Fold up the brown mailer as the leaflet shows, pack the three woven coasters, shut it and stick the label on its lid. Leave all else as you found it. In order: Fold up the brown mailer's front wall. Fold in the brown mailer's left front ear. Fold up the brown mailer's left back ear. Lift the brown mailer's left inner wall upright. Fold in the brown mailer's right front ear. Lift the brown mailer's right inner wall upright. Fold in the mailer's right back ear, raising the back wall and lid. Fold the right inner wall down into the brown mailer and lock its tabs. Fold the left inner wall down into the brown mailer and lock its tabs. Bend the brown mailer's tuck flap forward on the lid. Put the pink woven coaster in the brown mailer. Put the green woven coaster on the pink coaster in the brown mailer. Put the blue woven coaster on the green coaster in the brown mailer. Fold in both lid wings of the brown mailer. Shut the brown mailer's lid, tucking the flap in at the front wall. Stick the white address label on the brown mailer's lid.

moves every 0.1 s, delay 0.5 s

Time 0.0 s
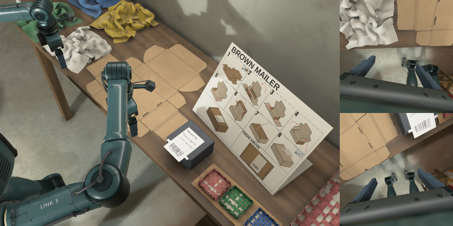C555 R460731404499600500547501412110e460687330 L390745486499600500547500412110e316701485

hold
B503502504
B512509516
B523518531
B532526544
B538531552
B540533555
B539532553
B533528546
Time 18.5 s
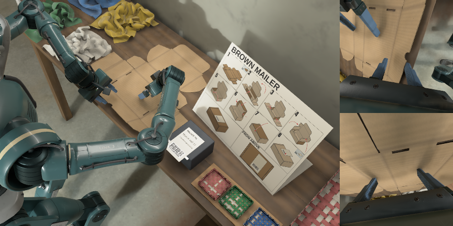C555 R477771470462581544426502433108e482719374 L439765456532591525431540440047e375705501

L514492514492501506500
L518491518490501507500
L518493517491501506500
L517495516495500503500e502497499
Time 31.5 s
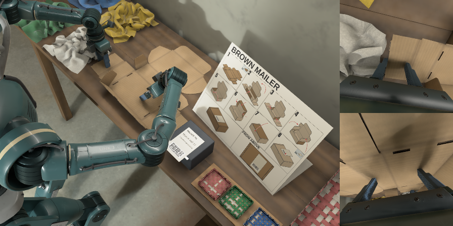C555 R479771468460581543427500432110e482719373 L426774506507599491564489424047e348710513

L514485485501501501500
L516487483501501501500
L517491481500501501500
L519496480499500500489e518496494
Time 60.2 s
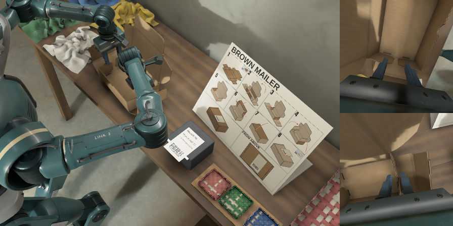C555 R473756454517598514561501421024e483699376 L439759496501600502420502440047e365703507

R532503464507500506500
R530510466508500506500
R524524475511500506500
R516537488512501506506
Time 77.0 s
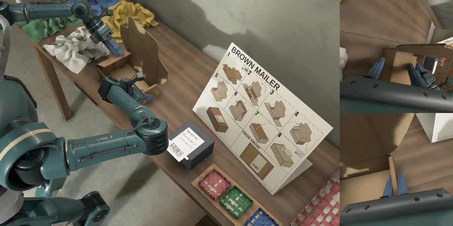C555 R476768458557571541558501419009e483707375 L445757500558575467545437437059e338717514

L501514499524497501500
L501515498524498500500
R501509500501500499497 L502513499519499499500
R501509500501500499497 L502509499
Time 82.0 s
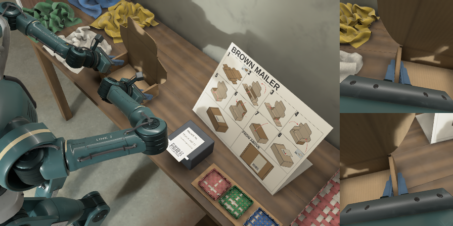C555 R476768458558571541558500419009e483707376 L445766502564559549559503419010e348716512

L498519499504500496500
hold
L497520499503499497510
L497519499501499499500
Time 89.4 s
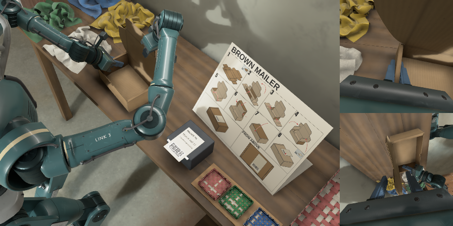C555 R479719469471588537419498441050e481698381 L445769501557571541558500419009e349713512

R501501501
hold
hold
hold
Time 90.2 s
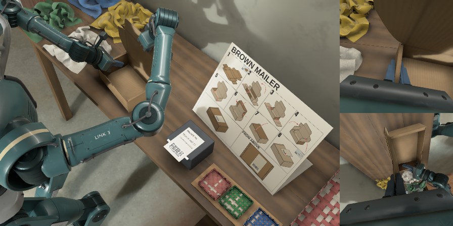C555 R477720472472588537419499441002e480698383 L445769501557571541558500419009e348713512

R514508510517499477500
R513509510517500477500
R512511509517500477500 L501510500500501499500
R511512509517499477500
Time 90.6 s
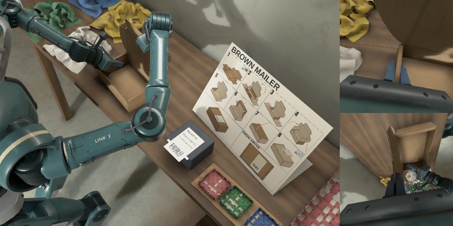C555 R478720473485587547420518442002e482698379 L445769501557571541558500419009e348714512

R509513508516499477500
R507513506516499478500
R504511504513499482500
R502509503510499486500
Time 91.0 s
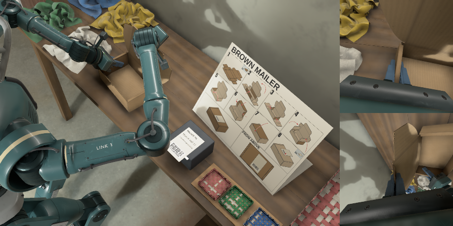C555 R483722476512574567432555451002e484701370 L445769501556572541558500419009e349714512

R501508502508499488500
R500508502507500489500
R500507502504500493500
R500505501500500500500
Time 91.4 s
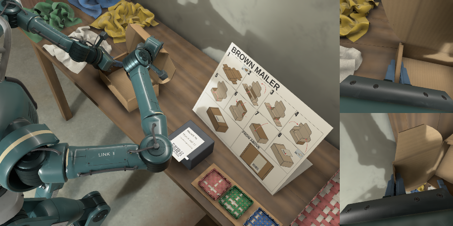C555 R486725479533547582456584469002e485708363 L445769501556572541559500419009e349714512

R495500497492500510500
R488495492486500518500
R484492489484500522500
R484492489484500521520
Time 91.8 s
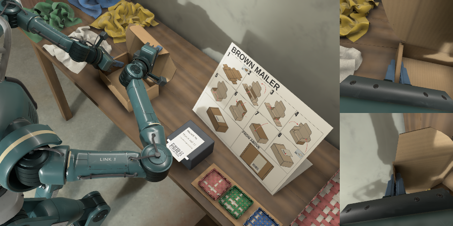C555 R486726479540529587472594481002e485717360 L445769501556572541559500419009e349714512

R489496493490500513500
L500510500
R501500500500500501500
R500498500 L500509500500500500517
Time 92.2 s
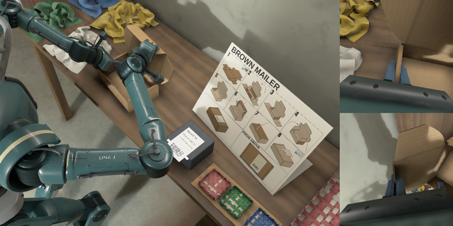C555 R483724476533546582458585470002e485712360 L445769501557571541559500419009e348714512

R493490495499500501500 L498504499
R485481490498500502500 L495497498
R481474487498500503500 L487485491
R483475485496501503500e500480499 L479473485e487486504
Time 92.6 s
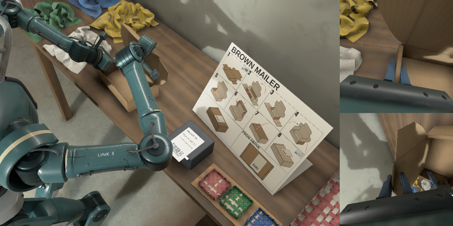C555 R479722473525560576445574460022e486705362 L445769501557571541558500419009e348714512

R493484479488506503500 L475467481e486481504
R504495473480510503500 L475468483500501501500
R510500470475512503500 L482471494500507509500
R512500467474512503500 L489473505499514517500
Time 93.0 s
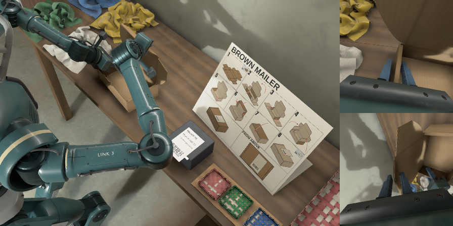C555 R475717470523562575444572459022e486703361 L443768500556572540558500419026e348714513

R515502461474511503500 L492473511499518520500
R519507456476510503540 L493473511498519521500
R525513453481507502540 L493473511498520521500
R529519453487503502540 L494473510498521520500
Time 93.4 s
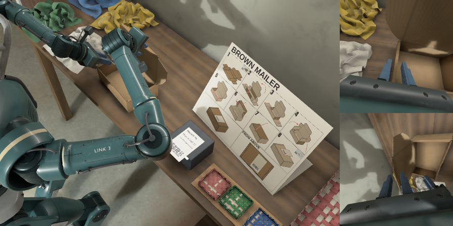C555 R473711461527576559436560451022e485694362 L433755493556573540557501418026e342707514

R531522454491500503540 L495474510498522518500
R531523455493499503540 L498475511498524515500
R531523456493499503540 L501478511498526512500
R531523456493499502540 L503479511498527510519
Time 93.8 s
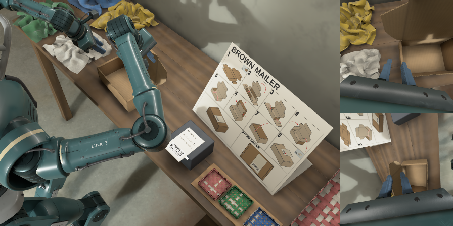C555 R479713444529593524426538444027e484687364 L430743498541587525532512406026e338696514

R531522456493499502540 L505481511498527508500e513492496
R530523455494498502500 L506482511498528506500e515491495
R530522456494498503500 L508483511497528505500
R531522456493499503500 L510484511496528504500
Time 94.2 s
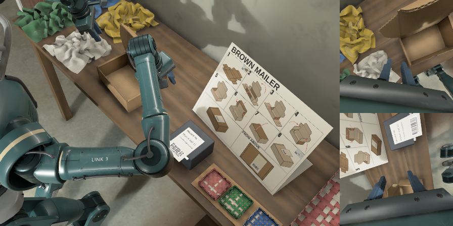C555 R492722424525596512425527440063e485691350 L428732502525596511496513401026e341689513

R531522456493499502500 L515487513496528504500
R529522457493499502500 L520491515496526504500
R525518463494499502500e493502484 L524498513496519503500
R520514472496500502500 L526504511496511502500
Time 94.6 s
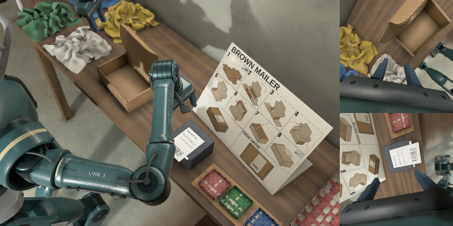C555 R505732406522598503426519436099e483697334 L430724507516599499456506410045e347686511

R516511477497500501500 L526508510497507502500
R517513474496499501500 L523507509498505501500
R523517466495499502500 L513505505
R524517464494499502500 L504502502500501500500
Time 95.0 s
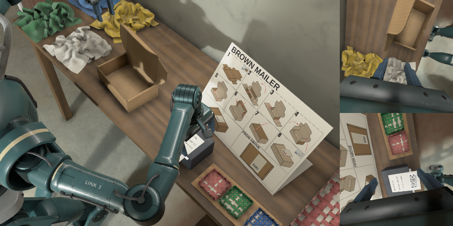C555 R518741387518598494426510433108e480700324 L437719513508599487426497433045e360685507

R515511478
R505503493
L500500501
hold
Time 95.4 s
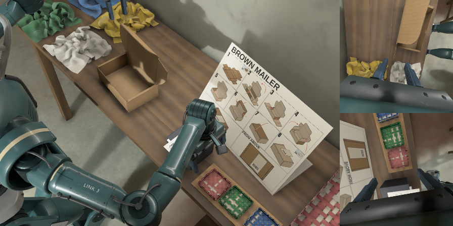C555 R525746376516598489427504432108e478701320 L447721516504598481419492441045e377685497

hold
hold
hold
R499499501 L500499499
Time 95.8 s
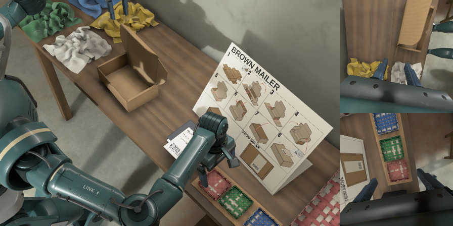C555 R531750368514598485427500432108e477702318 L448721516504598481419492442045e379685495

hold
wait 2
R499513499500500500496
R499526499
R499534498 L500500500
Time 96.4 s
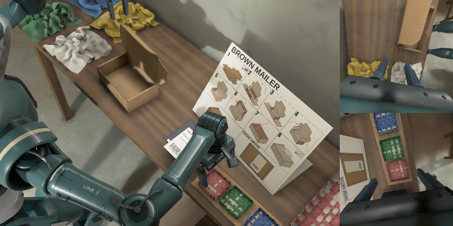C555 R531750368515598485427500432108e477702318 L448721516504598481419492442045e379685495

R499533499500500500494
R499532499
R499530500500500500494
R500519500
R500507500500500500494
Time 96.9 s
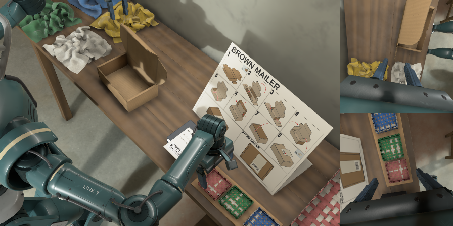C555 R530755368514598485427500432104e477703318 L448721516504598481419492442045e379685495

hold
R500500500501500500494
hold
R500500500500500500495
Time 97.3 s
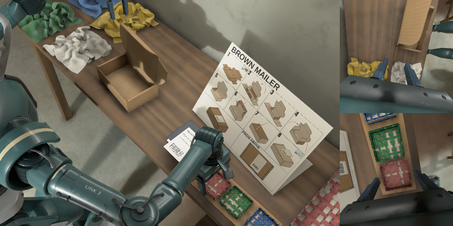C555 R530769368514598485427500432092e477706318 L448721516504598481419492442045e379685495

hold
R500500500500500500494
hold
hold
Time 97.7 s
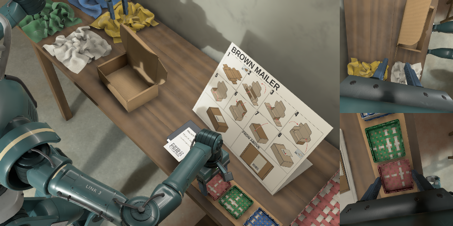C555 R530770368514598485427500432080e477707318 L448721516504598481419492442045e379685495

R500477500
R499454502
R493447508500496500500
R485457517500492500500e501488502 Le500501500
R475474529501487500500
R466489538501482500500
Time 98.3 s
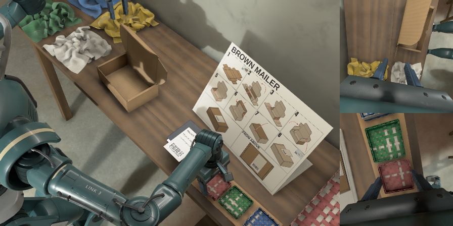C555 R530770368514598485427500432079e477707318 L448721516504598481419492442045e379685495

R462497542501480500500
R462498543501480500500
R462498543502480501500
R462498543502480501500
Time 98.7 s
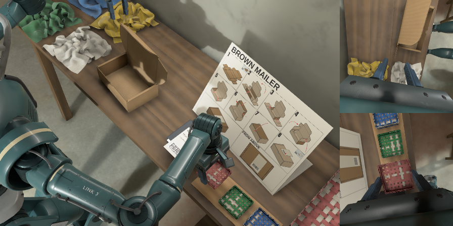C555 R527752371516598486431501428079e477702317 L448721516504598481419492442045e379685495

R462498542502480500500e508496523
R462498542502480500500
R462497543502480500500
R461497543502480501500
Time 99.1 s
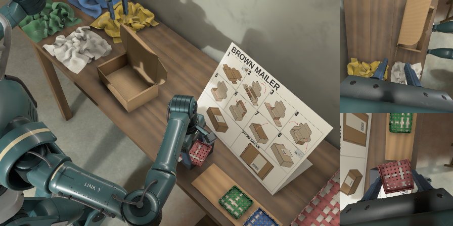C555 R512748388519598492453502412079e479702322 L448721516504598481419492442045e379685495

R461498542501480500500
R462498542501480500500
R463498544502481500500
R465499545501482500500
